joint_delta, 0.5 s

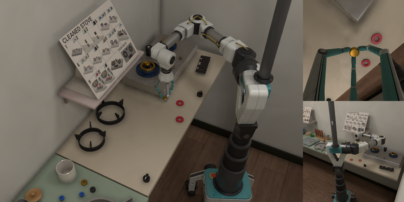R joints 95 59 -95 114 -89 88 72, 433 -208 93, 1 1 -100, -96 29 0, 26, tips 0 -16 199, 18 11 199, -18 11 199. Torso joints 375. Base. Camera 458 1172 1434, 3 -71 -70, -100 -4 0

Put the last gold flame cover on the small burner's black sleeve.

R498685530472502538288485t500509497i487493496m515492496 T503 B500500500
